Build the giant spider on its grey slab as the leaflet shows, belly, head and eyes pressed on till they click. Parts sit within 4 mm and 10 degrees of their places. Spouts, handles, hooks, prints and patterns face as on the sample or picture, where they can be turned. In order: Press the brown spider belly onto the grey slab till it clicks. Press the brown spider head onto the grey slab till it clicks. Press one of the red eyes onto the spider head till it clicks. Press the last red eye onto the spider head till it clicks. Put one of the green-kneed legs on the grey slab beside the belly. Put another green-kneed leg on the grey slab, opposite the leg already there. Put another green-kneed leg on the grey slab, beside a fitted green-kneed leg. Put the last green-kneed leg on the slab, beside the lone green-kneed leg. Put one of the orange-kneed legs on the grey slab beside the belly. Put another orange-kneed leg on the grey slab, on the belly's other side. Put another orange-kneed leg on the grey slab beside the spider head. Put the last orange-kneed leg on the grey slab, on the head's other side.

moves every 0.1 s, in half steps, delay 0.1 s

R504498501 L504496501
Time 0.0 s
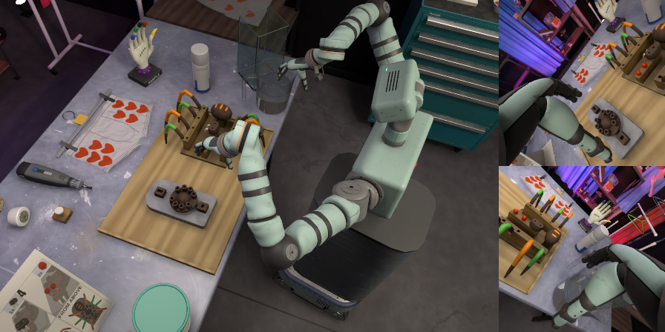C557 R545729486500600500413500550080t513490603i518589604m503590605e613691533 L485725403500600500587500450081t513510603i518411604m503411605e528722335

R504492501 L504492501
R504480499e506480495 L504480499e505480497
R506468500e511462491 L507466498e510460495
R509456498501500502500e513452491 L509452498501500502500e509452497
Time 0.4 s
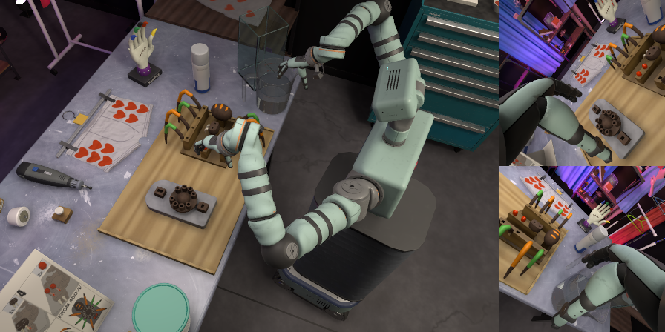C557 R545726486500600500413500550080t513490603i518589604m503590605e614689532 L485722403500600500587500450081t513510603i518411604m503411605e528720335

R507448498e512450489 L506446500e506450502
R504448501e510452488 L504446501e503450505
R501454502e509458492 L501456502e501458504
R499464502e506462495 L501464504e501462502
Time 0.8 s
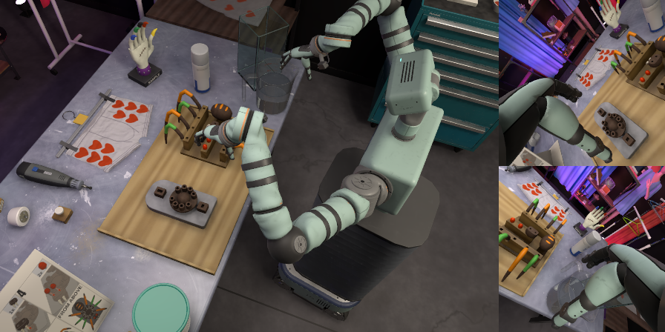C557 R546716486499600501413499550080t513490603i518589604m503590605e617678530 L486712403499600501587501450081t513510603i518411604m503411605e531709335

R501464502e504462495 L501464502e502460501
R503460503e506460495 L502460501e504458501
R504460501e506460495 L504460499e502460501
R504460501e504460495 L506458502e501460502
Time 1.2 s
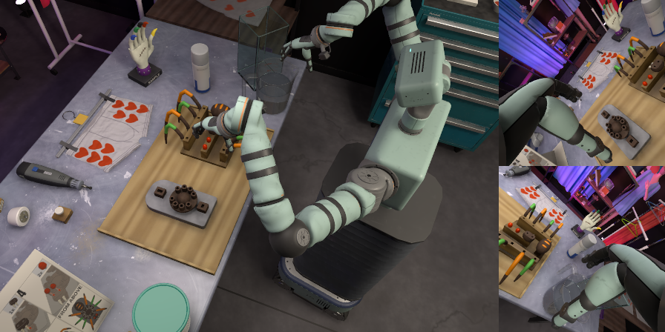C557 R546708486500600500413499550080t513490603i518589604m503590605e619669529 L485704403500600501587501450081t513510603i518411604m503411605e531700335

R504460501e503460497 L504458501e501458502
R501462502498500499500e501460496 L501460502e501458502
R501462502e501460496 L501462502e501458502
R501468502e501462498 L501468502498500499500e502460499
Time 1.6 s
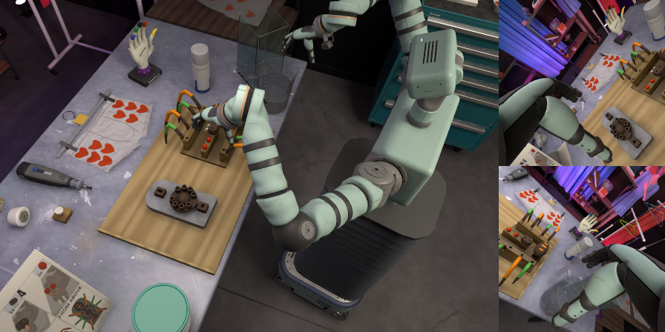C557 R546698486500600500413500550080t513490603i518589604m503590605e620660528 L485694403500600501587501450081t513510603i518411604m503411605e532691335

R502480501e498468499 L502480501e503468497
L504492501e504486495
R504498501
hold
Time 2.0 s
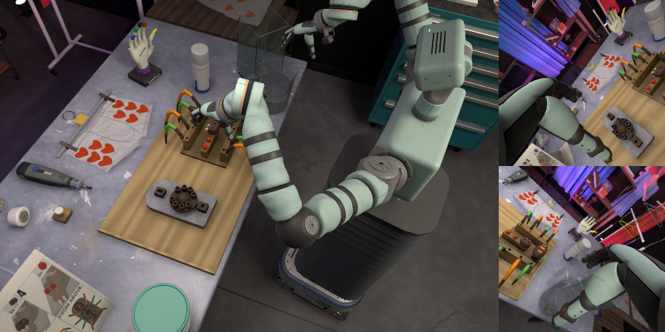C557 R545696486500600500413500550080t513490603i518589604m503590605e620653527 L485691403500600500587500450081t513510603i518411604m503411605e533684334

hold
hold
B500501502
B502507510
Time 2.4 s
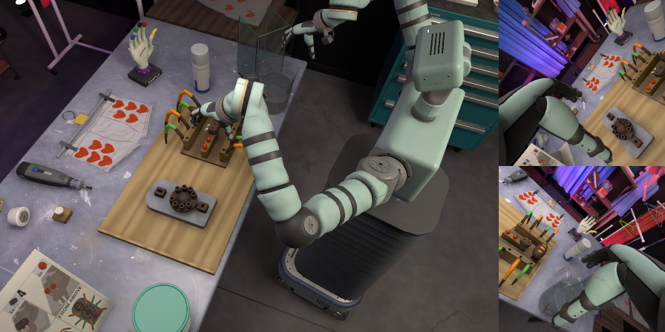C557 R545695486500600500413500550080t513490603i518589604m503590605e620654527 L485691403500600500587500450081t513510603i518411604m503411605e533684334

B504516524
B505526538
B506535551
R491496481502500499500 B508542561
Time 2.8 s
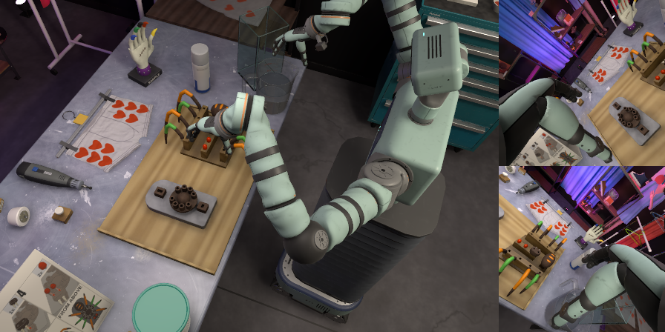C557 R536695474500600499409500542080t513490603i518589604m503590605e608654522 L483690387500600499591500458081t513510603i518411604m503411605e535684323

B508546567
B508547569
B508547569
B508545566
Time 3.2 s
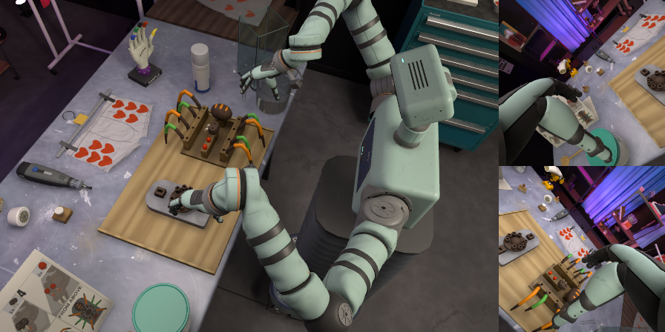C557 R515696440501600500403500525080t513490603i518589604m503590605e577653500 L479691344500600500597500475081t513510603i518411604m503411605e545684291

B507540559
B506533548
B505524535
B503514521
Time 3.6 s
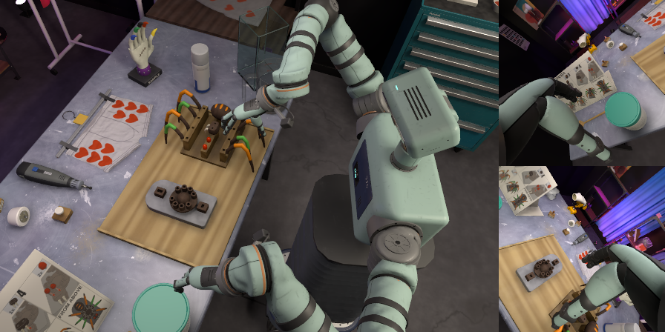C557 R504695402500600500400500505080t513490603i518589604m503590605e554653476 L487691301500600500600500495081t513510603i518411604m503411605e560684264

hold
hold
hold
hold
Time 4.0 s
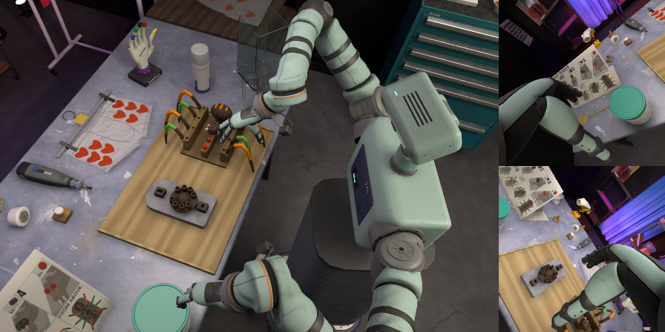C557 R503695399500600500400500503080t513490603i518589604m503590605e549654471 L488691298500600500600500497081t513510603i518411604m503411605e563684259

hold
hold
hold
hold
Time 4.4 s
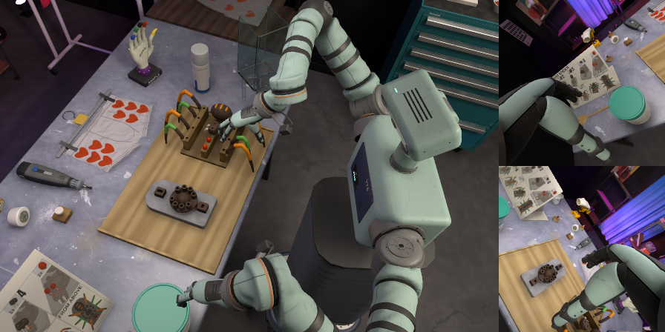C557 R503695399500600500400500503080t513490603i518589604m503590605e549653470 L488691297500600500600500497081t513510603i518411604m503411605e563684259

hold
hold
hold
R504500501499500498500
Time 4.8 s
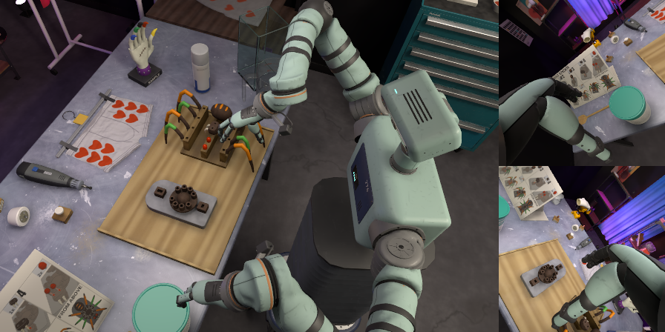C557 R503695399500600500400500503080t513490603i518589604m503590605e549653470 L488691297500600500600500497081t513510603i518411604m503411605e563684259

R504506495493502494500
R506512493487506488500
R510516495481508480500e493514510 L502498501
R512520495473512473500e493518515
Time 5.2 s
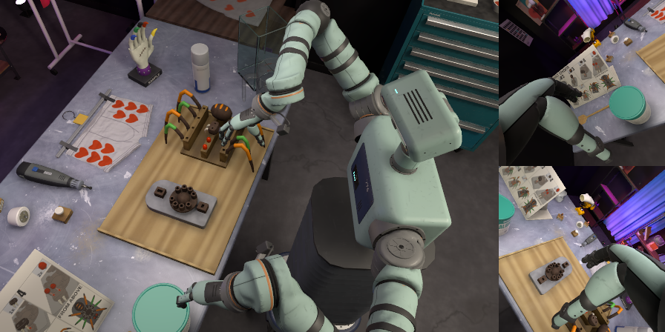C557 R503697398505600495400506505080t513490603i518589604m503590605e548655471 L488691297500600500600500497081t513510603i518411604m503411605e563684259

R514522494467516469500e488526519
R517520491461520463500e485532523
R519518487455524455500e486536525
R517512484451528448500e487542529
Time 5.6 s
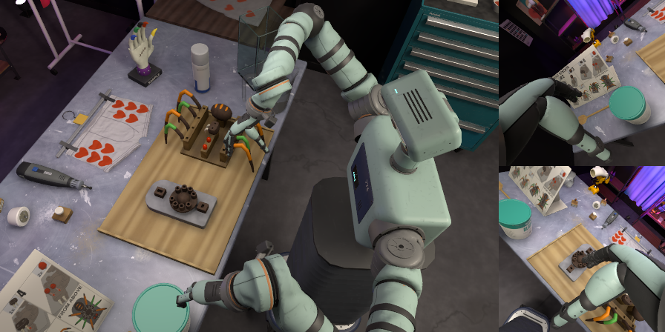C557 R507702394530589465408537513080t513490603i518589604m503590605e546660475 L488691297500600500600500497081t513510603i518411604m503411605e563684259

R513502483446534442500e486548531
R507492485444540437500e490552534
R495482490440546430500e493556538
R482472499436550422500e495562538
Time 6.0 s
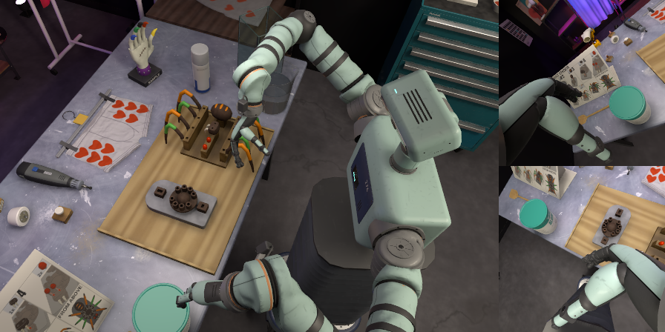C557 R510701389547546424440579511080t513490603i518589604m503590605e543670482 L488691297500600500600500497081t513510603i518411604m503411605e563684259

R463462512436556414500e501564540
R443458529434560407500e506566542
R422458550431564402500e514566544
R404468577429564395500e520566544
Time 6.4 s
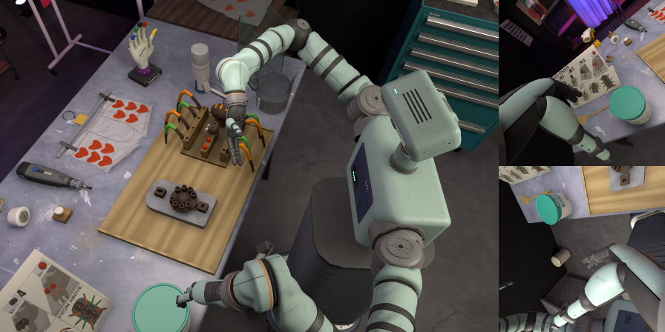C557 R498691391514478403502598478080t513490603i518589604m503590605e543684491 L488691297500600500600500497081t513510603i518411604m503411605e563684259

R387486604427564390500e523566540
R379506633424564385500
R379536660421564382500
R389566682416564383500
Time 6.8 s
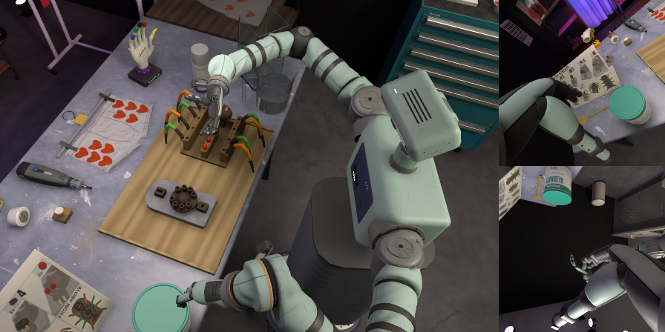C557 R469690417436454438544544422080t513490603i518589604m503590605e549697500 L488691297500600500600500497081t513510603i518411604m503411605e563684259

R407588691414562390500
R426604691416564404500
R442614677427566417500
R463622658441564426500e524562509
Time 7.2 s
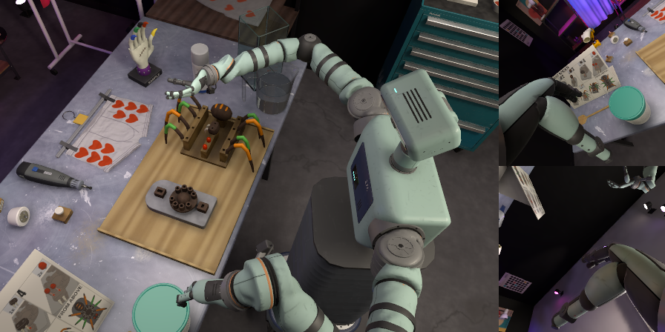C557 R449709455401497490511469405080t513490603i518589604m503590605e558710508 L488691298500600500600500497081t513510603i518411604m503411605e563684259

R482620635457556428500e517552505
R502604605474542427500e508536500
R517576576488526429500e499516498
R530550547493512433500e493500496
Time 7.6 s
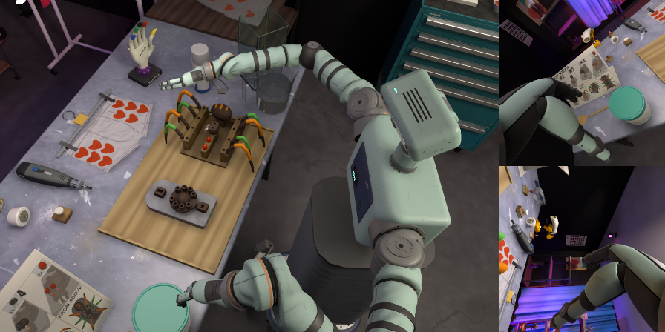C557 R445739488422559523445455429080t513490603i518589604m503590605e563719510 L488691298500600500600500497081t513510603i518411604m503411605e563684259

R541532529493502439500e490486497
R552522516492496443500e492486498
R557512505491488447500e489486497
R559500499492482452500e491484495
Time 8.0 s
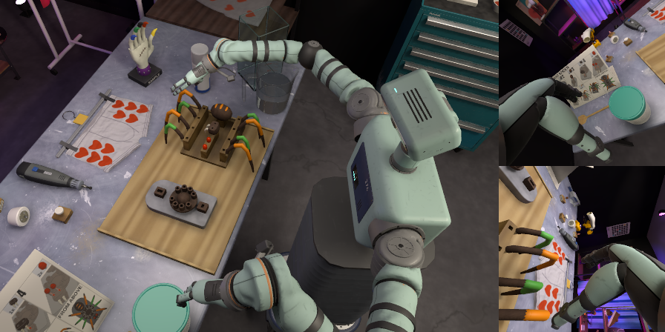C557 R454747494452586520431477432080t513490603i518589604m503590605e562718509 L488691298500600500600500497081t513510603i518411604m503411605e563684259

R562492496492478458500e489486497
R561486493492476464500e490486497
R557482492494474471500e489492497
R552478495495474475500e493492496
